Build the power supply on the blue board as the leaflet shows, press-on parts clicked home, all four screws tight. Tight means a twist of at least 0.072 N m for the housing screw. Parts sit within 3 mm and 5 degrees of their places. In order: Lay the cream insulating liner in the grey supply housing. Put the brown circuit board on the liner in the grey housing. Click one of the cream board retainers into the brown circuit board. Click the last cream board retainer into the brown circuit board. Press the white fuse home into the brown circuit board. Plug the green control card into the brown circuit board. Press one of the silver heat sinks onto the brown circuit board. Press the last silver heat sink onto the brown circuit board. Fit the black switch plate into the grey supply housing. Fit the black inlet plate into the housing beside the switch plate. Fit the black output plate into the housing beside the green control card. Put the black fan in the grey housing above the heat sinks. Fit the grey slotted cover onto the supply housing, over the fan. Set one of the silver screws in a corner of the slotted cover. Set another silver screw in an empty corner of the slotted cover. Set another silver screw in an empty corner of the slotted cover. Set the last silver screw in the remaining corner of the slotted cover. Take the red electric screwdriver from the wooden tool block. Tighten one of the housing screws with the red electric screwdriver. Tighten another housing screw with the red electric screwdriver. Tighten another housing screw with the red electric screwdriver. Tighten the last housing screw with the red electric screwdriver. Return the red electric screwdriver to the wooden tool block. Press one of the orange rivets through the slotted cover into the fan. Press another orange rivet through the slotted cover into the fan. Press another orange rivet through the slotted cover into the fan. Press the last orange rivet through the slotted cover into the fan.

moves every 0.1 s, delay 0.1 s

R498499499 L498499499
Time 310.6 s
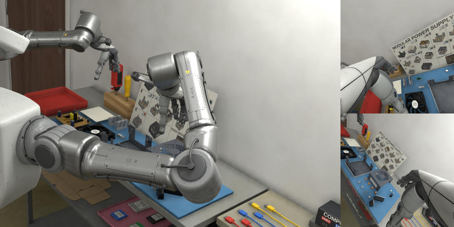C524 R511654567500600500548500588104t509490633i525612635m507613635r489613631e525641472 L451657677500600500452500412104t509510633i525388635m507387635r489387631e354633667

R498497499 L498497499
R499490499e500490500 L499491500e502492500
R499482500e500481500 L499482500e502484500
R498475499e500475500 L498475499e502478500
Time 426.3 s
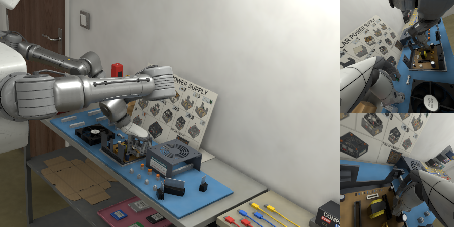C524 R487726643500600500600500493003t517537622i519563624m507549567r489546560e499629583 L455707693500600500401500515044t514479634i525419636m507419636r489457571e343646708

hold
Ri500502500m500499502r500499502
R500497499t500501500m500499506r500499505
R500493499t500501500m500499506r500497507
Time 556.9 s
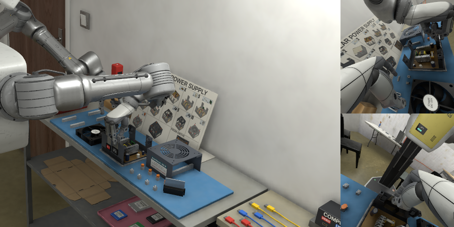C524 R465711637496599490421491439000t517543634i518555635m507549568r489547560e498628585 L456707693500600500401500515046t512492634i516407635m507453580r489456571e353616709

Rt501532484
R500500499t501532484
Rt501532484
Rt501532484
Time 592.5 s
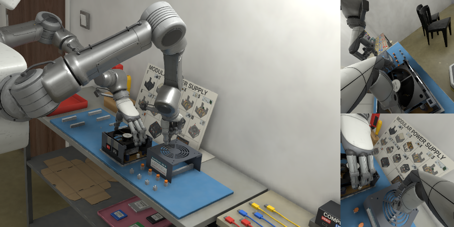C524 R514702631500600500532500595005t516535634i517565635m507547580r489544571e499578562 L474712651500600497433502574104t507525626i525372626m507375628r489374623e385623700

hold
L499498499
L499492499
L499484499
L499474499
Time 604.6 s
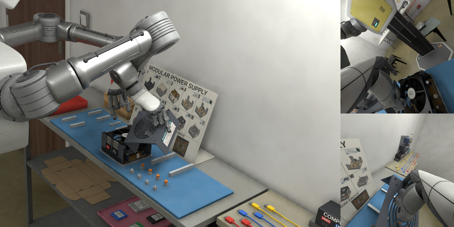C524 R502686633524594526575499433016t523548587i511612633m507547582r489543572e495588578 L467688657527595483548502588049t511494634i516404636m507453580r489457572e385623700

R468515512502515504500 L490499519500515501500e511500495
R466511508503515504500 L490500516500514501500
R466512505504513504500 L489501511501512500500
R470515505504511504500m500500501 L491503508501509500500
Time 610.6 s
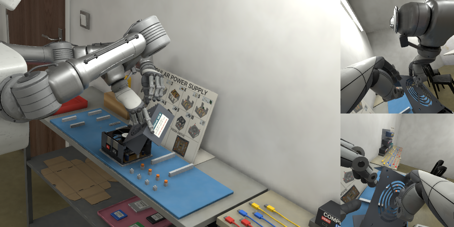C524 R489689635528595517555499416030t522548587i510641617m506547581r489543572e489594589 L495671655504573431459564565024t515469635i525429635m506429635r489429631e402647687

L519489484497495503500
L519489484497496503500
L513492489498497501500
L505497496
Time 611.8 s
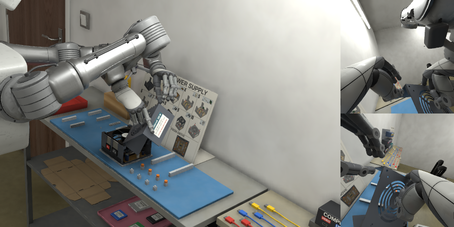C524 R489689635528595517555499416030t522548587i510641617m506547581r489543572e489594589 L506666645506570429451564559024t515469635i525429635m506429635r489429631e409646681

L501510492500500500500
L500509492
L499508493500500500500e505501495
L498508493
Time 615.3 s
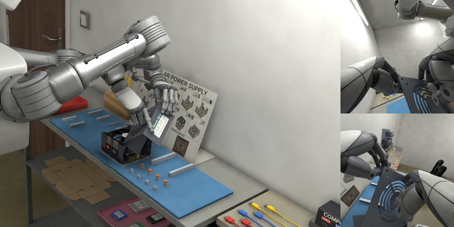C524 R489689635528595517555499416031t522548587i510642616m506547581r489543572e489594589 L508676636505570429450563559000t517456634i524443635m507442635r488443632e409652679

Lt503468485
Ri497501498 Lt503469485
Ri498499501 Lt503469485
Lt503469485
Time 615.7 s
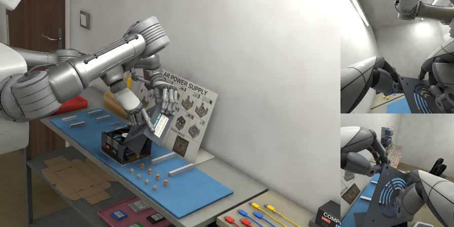C524 R487690636528594518554500416036t522548587i518653606m506547581r489543572e489594589 L508676637505570429450564559000t518456634i524443635m507442635r489443632e409651679

Lt503469485
Lt503469485
Lt503469485
Lt503469485
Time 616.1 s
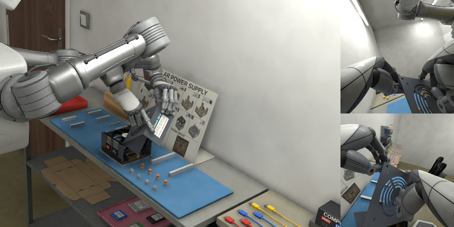C524 R487691636528594519553502415038t522548587i519657602m506547581r489543572e489595589 L508676636505570429450564559000t518456634i524443635m507442635r489443632e409651679

Ri497496504 Lt503469485
R497503501 Lt503469485
R499500499501500501500 Lt503469485
R501497497500499500500i497496505 Lt503469485
R502496496499499500500 Lt503469485
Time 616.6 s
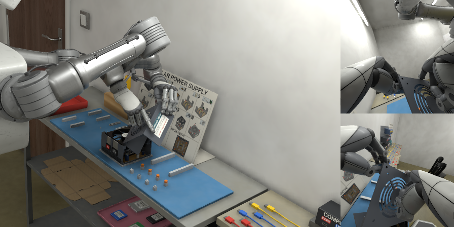C524 R487690636527594519553502415037t522548587i518654605m506547581r489543572e489594589 L508676636505570429450564559000t518456634i524443635m507442635r489443631e409651679

R502494494499499500500i500500499 Lt503469485
R503492493499499499500 Lt503469485
R503491491499499499500 Lt503469485
R501490489 Lt503469485
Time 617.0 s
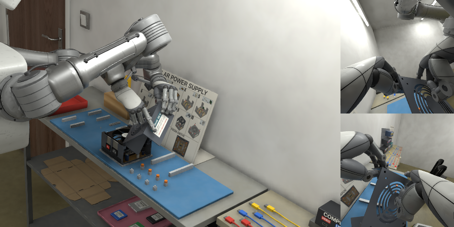C524 R489688634528594518555500416035t522548587i517651609m506547581r489543572e490592587 L508676637506570429451564559000t518456634i524443635m507442635r489443632e409651679

R499490486 Lt503469485
R498490482 Lt503469485
R498491479 Lt503469485
R498491475 Lt503470485
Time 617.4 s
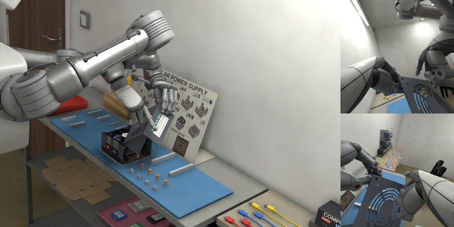C524 R489684627528594518555499416035t522548587i517651609m506547581r489543572e492588582 L508676637505570429451564559000t518456634i524443635m507442635r489443632e409651679

R498492474499500500500 Lt502470485
R499494477 Lt502470485m499509495
R500496481498498500500 Lt502470485
R502496484497496501500 Lt502470485
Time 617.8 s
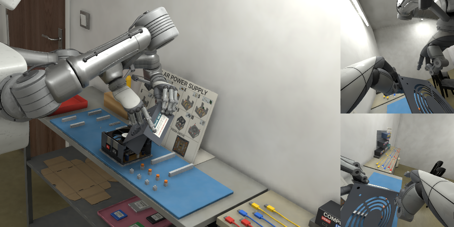C524 R488681618528594517555499417035t522548587i517651609m506547581r489543572e495584576 L508676637505570429451564559000t518456634i524443635m506442635r489443631e409651679

R503495484497494502500 Lt502470485m500508496
R505494484496492503500 Lt502470485
R506494483495490503500 Lt502470486
R507494483495487504500 Lt502470486
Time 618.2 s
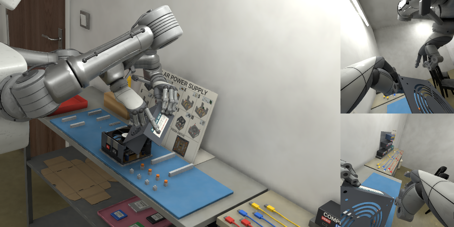C524 R490679611523596515564497423035t522548587i517651609m506547581r489543572e497582569 L508676637505570429451564559000t518456634i524443635m507442635r489443631e409651679

R508494484494485504500e507491477 Lt502470486
R509494485493485505500 Lt502470485
R509494486493485505500 Lt502470485
R509494487494486504500 Lt502470485i498514493
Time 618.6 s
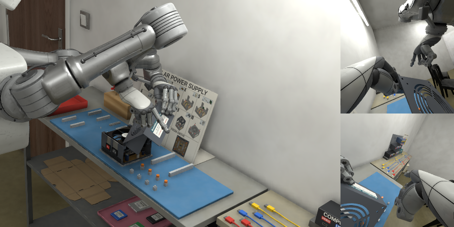C524 R493677604513599511579497438035t522548587i517651609m506547581r489543572e500578559 L508676636505570429451564559000t518456634i524443635m507442635r489443631e409652679

R509495488495486504500 Lt502470486
R508495489495487504500 Lt502470486r500507497
R507495490494487504500 Lt502470486i496514494
R507495490494487504500 Lt502470485
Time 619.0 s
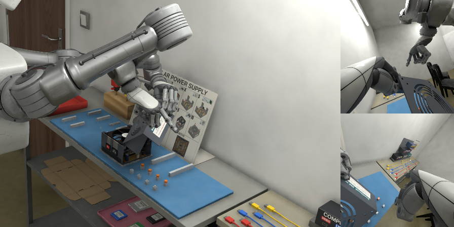C524 R497675599505600505590498456035t522548587i517651609m506547581r489543572e502576548 L508676636505570429450564559000t517456634i526443635m507442635r489443631e409652679

R506495491495489503500 Lt502470486
R503497494498494502500 Lt502470486
Lt502470486i498515493
R498499500500500500500 Lt502470485
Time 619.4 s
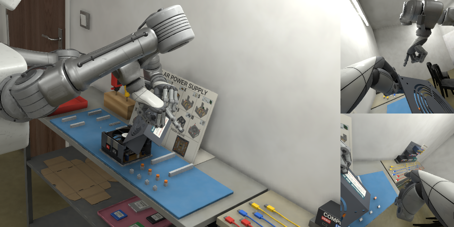C524 R499674596500600500595500467035t522548587i517651609m506547581r489543572e503575540 L508676636505570429451564559000t518456634i523442635m507442635r489443631e409652679

Lt502470485
L498497500t502470486
L498493499t502470486
L498487499t502470486
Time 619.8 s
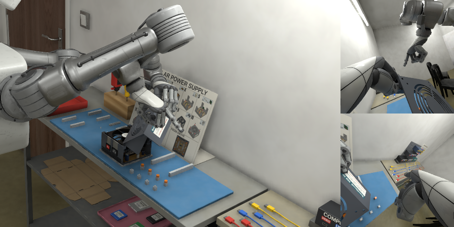C524 R499674596500600500595500467035t522548587i517651609m506547581r489543572e503575540 L508675637505570429451564559000t517456634i523443635m507443634r489443631e410651678

L498483500t502470486
L497480500t501470486m499508496
L497478500t502469485r500504498
L498476500t502469485e504486501
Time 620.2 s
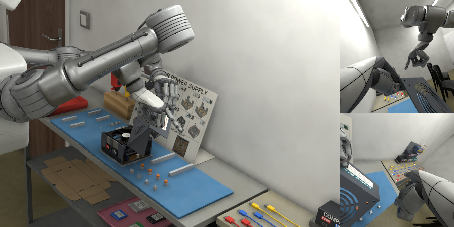C524 R499674596500600500595500467035t522548587i517651609m506547581r489543572e503575540 L508669636506570429451564559000t517457634i523443635m507444634r489446630e409649680

L498476500t501469485e503485501
L498479499t501469485r500503499e503488500
L498488500t501469485e502492499
L498494500t501469485e505497497
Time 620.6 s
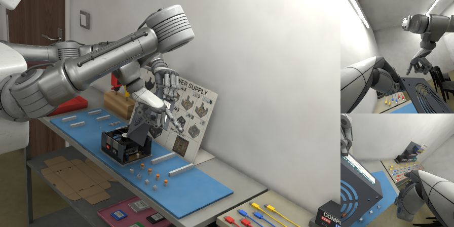C524 R499674596500600500595500467035t522548587i517651609m506547581r489543572e503575540 L508661636506570429451564559000t517457634i523443635m507444634r489445630e409644682

Lt501469485e503499497
Lt501469485
Lt501469485
Lt501469485
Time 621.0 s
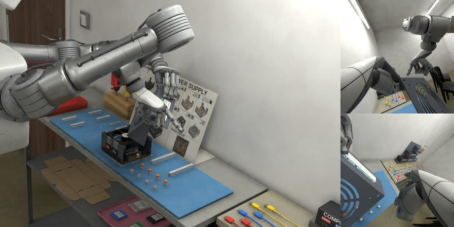C524 R499674596500600500595500467035t522548587i517651609m506547581r489543572e503575540 L508660637506570429450564559000t517457634i523443635m507444634r489445630e409644682

Lt501469485
Lt501469485
L498498498t500469485
Lt500469485i500514494
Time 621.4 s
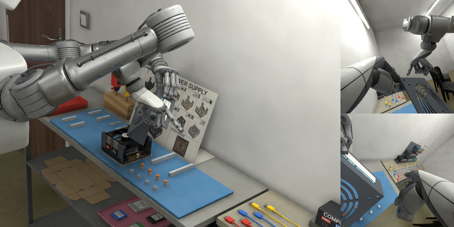C524 R499674596500600500595500467035t522548587i517651609m506547581r489543572e503575540 L508660636506570429450564559000t517457634i523443635m507444634r489445630e409644682

Lt500469485
L498499499t500468485i499513495
Lt500468484i497509496
Lt500468485i497508497r500505498
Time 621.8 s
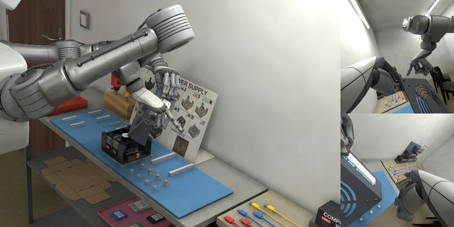C524 R499674596500600500595500467035t522548587i517651609m506547581r489543572e503575540 L508660636506570429451564559000t517457635i526444635m507443634r488444631e409644682

L493498505498497502500t500468485i497509496
L485499515496492504500t500468484i498511495
L478501524494489505500t500468484
L475502527492488505500t500468484
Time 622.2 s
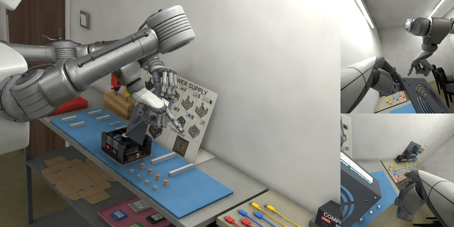C524 R499674596500600500595500467035t522548587i517651609m506547581r489543572e503575540 L505660640508568427444564553000t517457635i526443635m507443634r488445631e404645685

L474502526492488505500t500468484i497509496
L475502525492488505500t500468484e461518516
L475502525493488505500t500468485
L475503524493488505500t500468485i497511495
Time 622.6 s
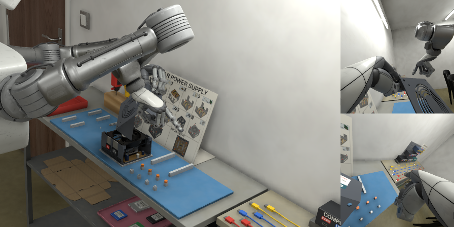C524 R499674596500600500595500467035t522548587i517651609m506547581r489543572e503575540 L496662651517561423432564535000t517456634i525443635m507443634r488444631e387652695

L474503524492487506500t500469485
L473504525492487506500t500468485
L472504525492487505500t500468485
L472504525492488505500t500468485i498512495
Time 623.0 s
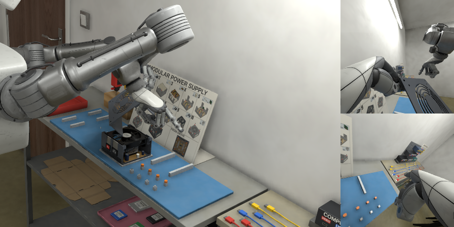C524 R499674596500600500595500467035t522548587i517651609m506547581r489543572e503575540 L486663662527555421422561515000t517457634i524443635m507443634r488444631e369655702

L472505524492488506500t500468484e461508503
L472505524492488506500t500468484e462505502
L471506524492487505500t500468484i498511495e462500502
L471506523492488505500t500468484e463496502
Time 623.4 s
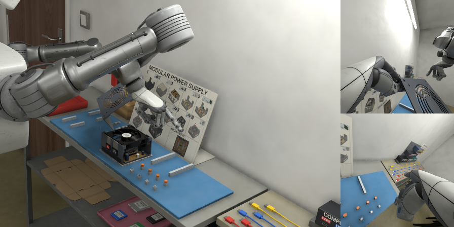C524 R499674596500600500595500467035t522548587i517651609m506547581r489543572e503575540 L476665673538549422417555494000t517457634i524443635m507443634r488444631e351657705

L471507523492488505500t500468484e464499499
L472507522493488505500t500468484e466502497
L472507522493488505500t500468484e467500496
L472507522492488505500t500468485e469494497
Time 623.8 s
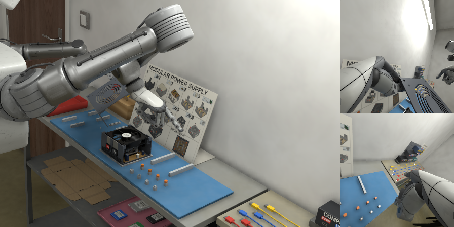C524 R499674596500600500595500467035t522548587i517651609m506547581r489543572e503575540 L465669684549545425416547474000t517457634i524443635m507443634r488444631e335656705

L472507522492488505500t500468485e470490497
L472508521493489505500t500468485e471493495
L471508521493489505500t500468484e473494494
L471508521492488505500t500468484
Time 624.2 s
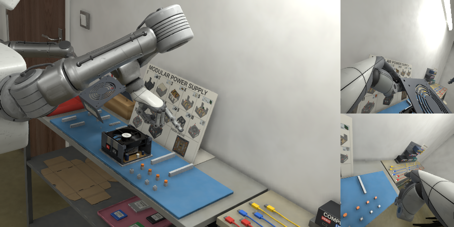C524 R499674596500600500595500467035t522548587i517651609m506547581r489543572e503575540 L454672695558542430419538455000t517457635i524443635m507443634r488444631e320652704

L471508520492488505500t500468485
L470509520492488505500t500468485
L471510520492488506500t500468485
L472512519493488506500t500468485
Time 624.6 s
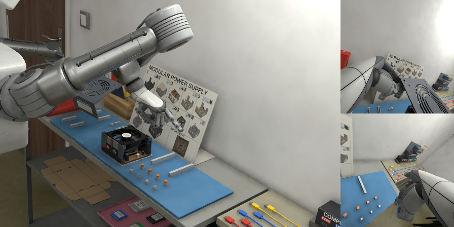C524 R498674596500600500595500467035t522548587i517651609m506547581r489543572e503575540 L442676705567539437426526438000t517457634i524443635m507443634r488444631e308647702

L474512515493488505500t500468485
L476515512493489504500t499468485
L480516510494490504500t499468485
L483518506494490504500t499468485
